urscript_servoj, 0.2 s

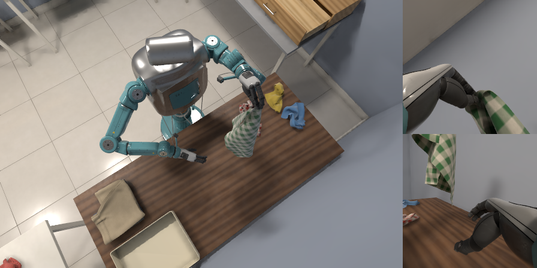R joints 45 62 -62 122 36 -23 65, 463 -126 222, 13 62 -77, 91 23 34, 70, tips 15 4 124, 21 89 125, 4 89 126. L joints 93 13 -29 112 13 -88 34, 526 96 736, 89 -17 -43, -42 8 -90, 0, tips 14 -34 125, 17 -47 124, 5 -48 126. Torso joints 357. Base. Camera 681 -272 1487, -24 17 -96, 57 82 0
servoj([0.7902, 1.0822, -1.0851, 2.1275, 0.6298, -0.4096, 1.1400]) # right
rq_move(69) # right
set_thumb([0.015, 0.004, 0.124]) # right
set_index([0.021, 0.089, 0.125]) # right
set_middle([0.004, 0.089, 0.126]) # right
servoj([1.6170, 0.2306, -0.5030, 1.9596, 0.2310, -1.5341, 0.5908]) # left
rq_move(255) # left
set_thumb([0.014, -0.034, 0.125]) # left
set_index([0.017, -0.047, 0.124]) # left
set_middle([0.005, -0.048, 0.126]) # left
set_torso([0.357])
set_base([0.000, 0.000, 0.0000])

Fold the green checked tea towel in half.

servoj([0.7906, 1.0830, -1.0841, 2.1296, 0.6299, -0.4115, 1.1409]) # right
set_thumb([0.015, 0.005, 0.124]) # right
set_index([0.021, 0.090, 0.125]) # right
set_middle([0.004, 0.090, 0.126]) # right
servoj([1.6314, 0.2395, -0.5120, 1.9604, 0.2409, -1.5304, 0.6044]) # left
set_thumb([0.017, -0.057, 0.117]) # left
set_index([0.020, -0.036, 0.120]) # left
set_middle([0.005, -0.040, 0.122]) # left
set_base([0.000, 0.000, -0.0001])
